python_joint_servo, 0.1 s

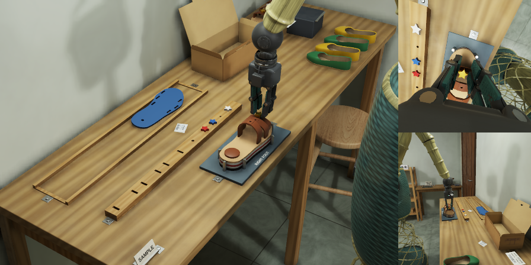R joints 156 7 -2 133 -13 -23 105, 537 -261 103, 0 0 -100, -99 13 0, 24. Torso joints 557. Base. Camera 41 1175 1080, 36 -73 -58, -90 -44 0
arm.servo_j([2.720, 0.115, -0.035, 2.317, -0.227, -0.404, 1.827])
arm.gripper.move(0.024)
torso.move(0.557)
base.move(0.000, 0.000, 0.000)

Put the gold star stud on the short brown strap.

arm.servo_j([2.711, 0.114, -0.036, 2.319, -0.227, -0.393, 1.826])
arm.gripper.move(0.016)
